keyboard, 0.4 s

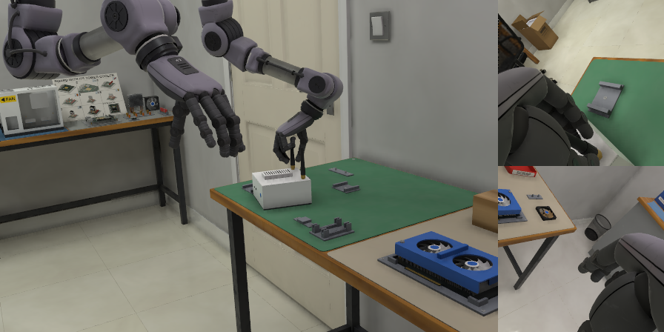R -81 172 784, 0 100 0, 85 0 -53, 96, tips 15 -12 123, 26 105 124, 5 106 125, -16 106 122, -40 102 103. L 96 373 1433, 0 100 0, 99 0 -12, 16, tips 15 -31 124, 22 -61 125, 5 -62 125, -12 -42 59, -27 -39 54. Base. Camera 475, -2 26 96, 100 7 0

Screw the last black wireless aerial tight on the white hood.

L> a1 s1 q44 ring 0 1 3 little 0 1 3
